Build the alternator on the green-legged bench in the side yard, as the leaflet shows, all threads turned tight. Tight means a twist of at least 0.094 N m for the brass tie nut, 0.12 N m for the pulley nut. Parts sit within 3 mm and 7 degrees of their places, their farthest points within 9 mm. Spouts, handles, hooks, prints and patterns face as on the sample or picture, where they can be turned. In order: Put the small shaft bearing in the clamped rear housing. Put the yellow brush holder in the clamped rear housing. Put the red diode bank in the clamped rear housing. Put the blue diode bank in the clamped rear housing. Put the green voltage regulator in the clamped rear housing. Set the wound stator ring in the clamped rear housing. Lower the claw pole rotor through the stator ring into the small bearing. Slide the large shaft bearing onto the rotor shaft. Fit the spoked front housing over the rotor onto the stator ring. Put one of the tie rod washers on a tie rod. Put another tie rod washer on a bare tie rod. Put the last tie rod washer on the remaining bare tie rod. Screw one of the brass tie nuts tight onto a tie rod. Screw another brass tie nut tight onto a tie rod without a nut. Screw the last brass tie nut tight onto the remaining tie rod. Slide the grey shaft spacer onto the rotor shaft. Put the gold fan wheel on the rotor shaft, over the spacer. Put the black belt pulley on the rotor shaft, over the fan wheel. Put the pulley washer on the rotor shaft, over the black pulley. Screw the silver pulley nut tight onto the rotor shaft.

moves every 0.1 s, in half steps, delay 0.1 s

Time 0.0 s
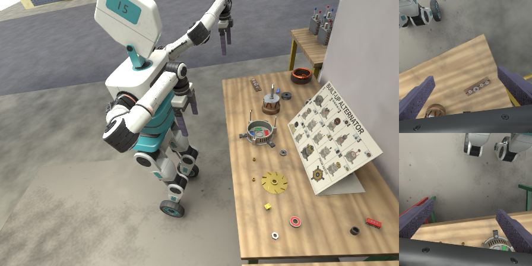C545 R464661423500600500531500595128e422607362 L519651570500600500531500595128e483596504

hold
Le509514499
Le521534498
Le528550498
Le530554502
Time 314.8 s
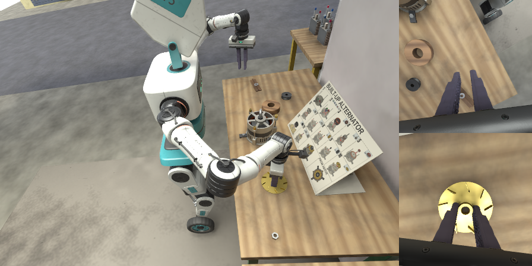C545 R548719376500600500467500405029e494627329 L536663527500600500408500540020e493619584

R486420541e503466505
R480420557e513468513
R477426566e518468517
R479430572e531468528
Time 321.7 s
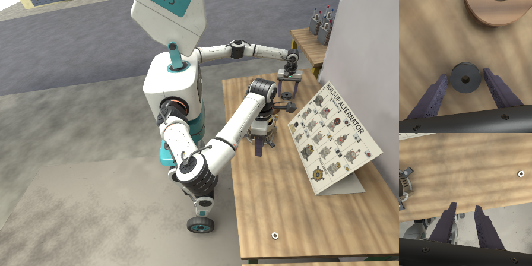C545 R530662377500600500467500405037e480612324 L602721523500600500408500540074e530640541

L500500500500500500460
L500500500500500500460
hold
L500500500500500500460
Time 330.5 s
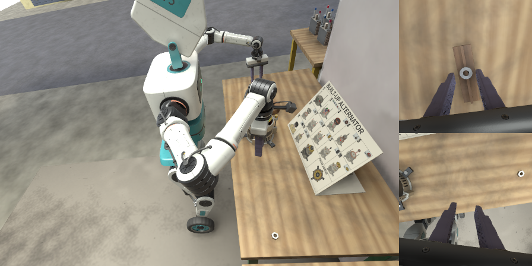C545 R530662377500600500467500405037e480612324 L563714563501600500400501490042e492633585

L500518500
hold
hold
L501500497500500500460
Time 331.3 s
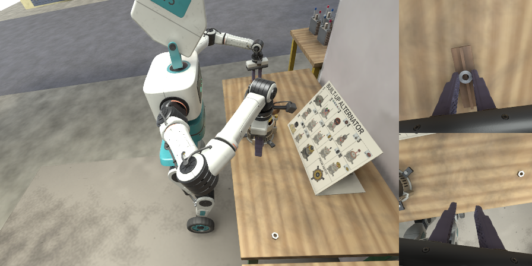C545 R530662377500600500467500405037e480612324 L563718563500600500400500490025e493634584

hold
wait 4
L498478494
L498454482
L493446454
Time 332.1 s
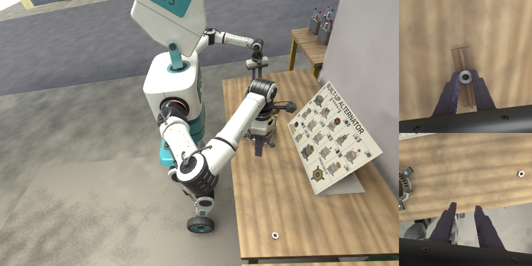C545 R530662377500600500467500405037e480612324 L563715561500600500400500490025e493634584

L489448426
L487450412
L487454408
L487456405e534482482
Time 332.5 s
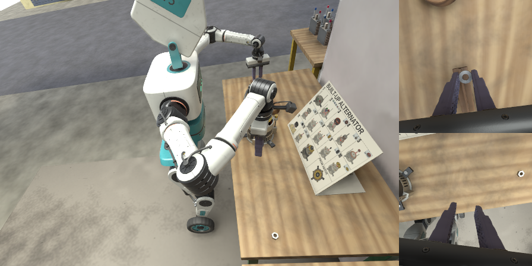C545 R530662377500600500467500405037e480612324 L561703545500600501400500490025e495631583

L486458404
L485460402
L486462404
L486462404
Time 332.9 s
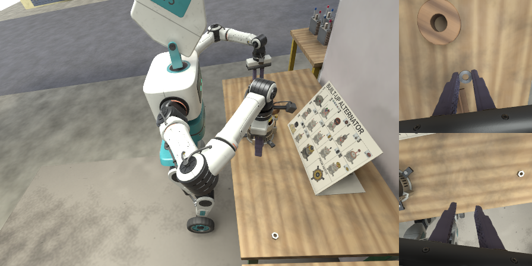C545 R530662377500600500467500405037e480612324 L558695527500600501400500490025e504628578

L486462404
L485464402
L485466402
L486466401e550478435
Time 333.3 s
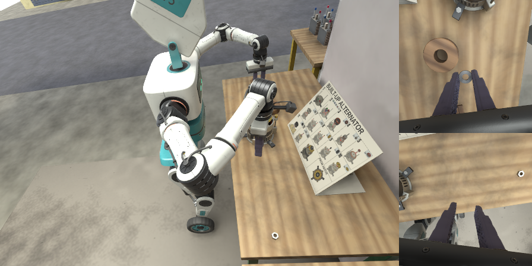C545 R530662377500600500467500405037e480612324 L554686502500600501400500490025e515625568

L486466401e547474430
L486468401e541474429
L486470401
L486470401
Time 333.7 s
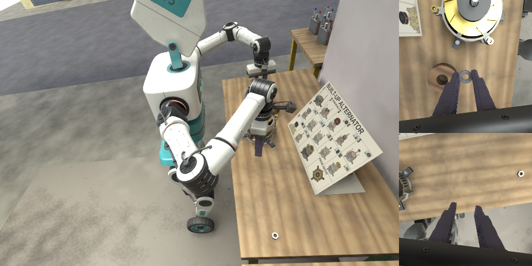C545 R530662377500600500467500405037e480612324 L551678480500600501400500490025e526620552

L485472402
L484476400
L486482404
L490496427
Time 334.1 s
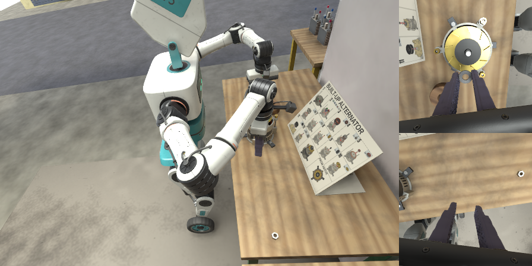C545 R530662377500600500467500405037e480612324 L548673458499600501400499490025e532616533

L493508454
L498510479
hold
hold
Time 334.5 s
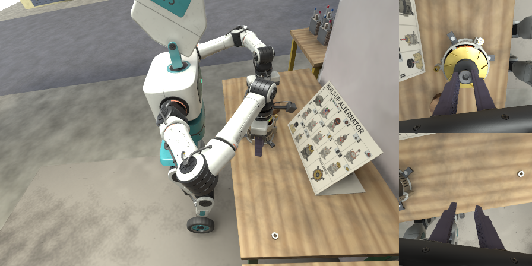C545 R530662377500600500467500405037e480612324 L547674449500600501400500490025e534615522

L500500500
hold
L498504501
L497506502499500498500
L499510503
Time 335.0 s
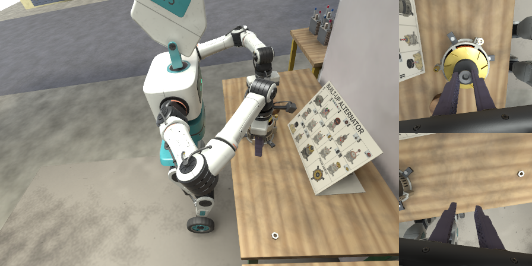C545 R530662377500600500467500405037e480612324 L547674449500600500400500490025e534615523

L501512502
L500518500
L498522501
L500520500
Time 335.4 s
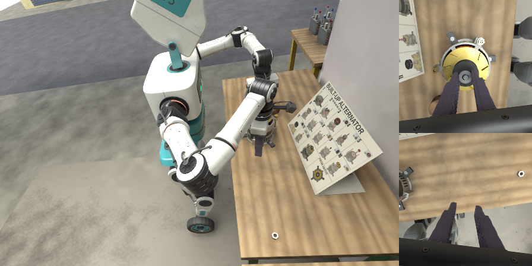C545 R530662377500600500467500405037e480612324 L547677450500600500400500490025e534617524

L500516500
L500510500
hold
hold
L500502500500500500510
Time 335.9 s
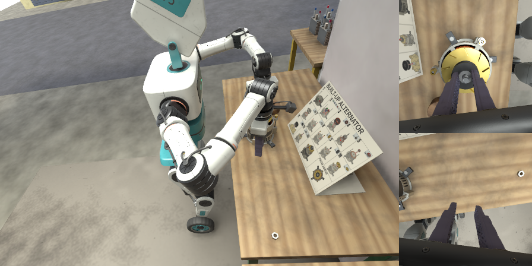C545 R530662377500600500467500405037e480612324 L546680450500600500400500490025e534619524

L500502500500500500508
hold
hold
hold
hold
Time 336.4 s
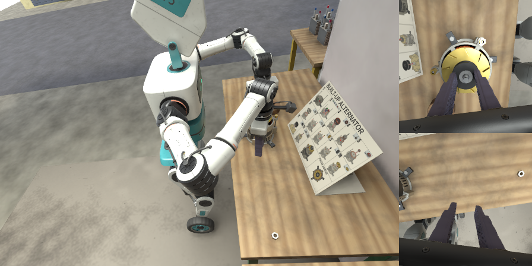C545 R530662377500600500467500405037e480612324 L546680450500600500400500490033e534619524

R502510492500494500500 L501488502
R503528476500484500500 L499462503500498500500
R503544455500476500500 L497448524500494500500
R505556436500472500500 L492452560502490499500
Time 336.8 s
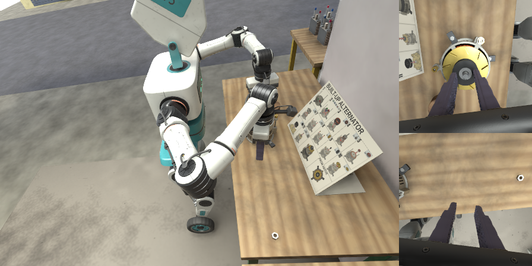C545 R530666373500600500475500403037e478614323 L546675451500600500401500489033e534617524

R508560425500470500500 L488464590500486500500
R507560421499468498500 L485474604500484500500
R507560421499468498500 L486482608501482502500
R506560419500468500500 L484486609501480502500
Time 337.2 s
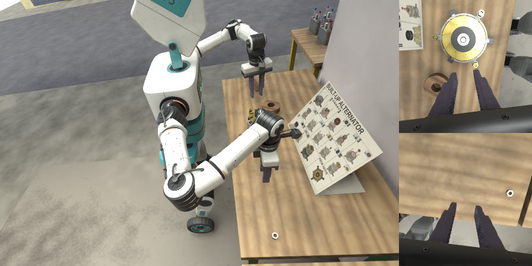C545 R532678359500600500495500400037e469622319 L544668467501600499402501480033e530614541

R509560420500468500500 L484488609501480502500e448500595
R507560421499468498500 L485490611501482502500e440502591
R507562421499468498500 L485492611501482502500e434506585
R508562422499468498500 L482492610501482502500
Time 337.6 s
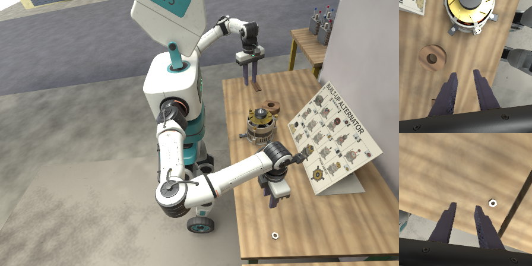C545 R533691341499600500520501402037e462627318 L541665492501600499406500466033e518614562

R508564425499468498500 L484492609503480501500
R507566428497468499500 L487492610503480501500
R506560441497472499500 L488492597501482502500
R504548463499478498500 L488494573501484502500
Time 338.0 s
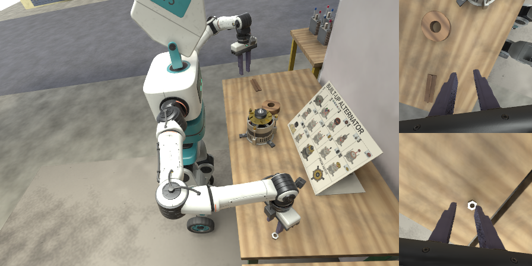C545 R535708322499600500545500411037e461629318 L537663519501600499413500451033e501618579

R501532483499486498500 L494496545503490501500
R501514494 L498498518
hold
R501500502500500500500
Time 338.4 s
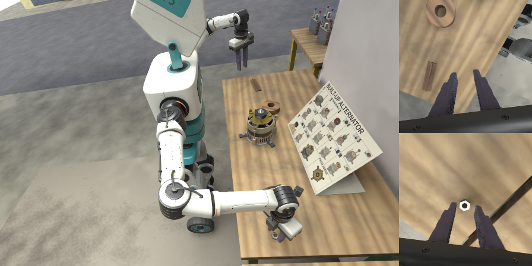C545 R535713319500600499552499415037e462629318 L536662527500600500416500446033e493620584

hold
R501506502
R499518503
R499524503503500501500
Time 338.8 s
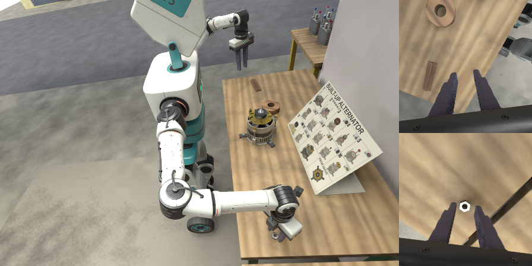C545 R535714319500600499553499415037e462629318 L536662527500600500416500446033e493620584

R499520503
R498518501500500500500
R500518500
R500514500
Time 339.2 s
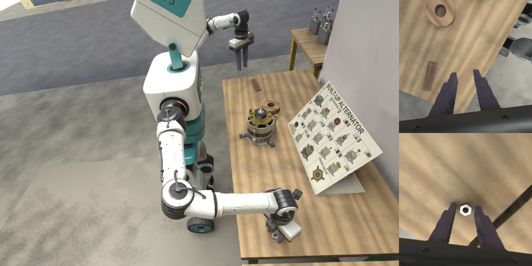C545 R535719320500600500553500415037e463630318 L536662527500600500416500446033e493620584

hold
R500502500
R500500500500500500463
hold
hold
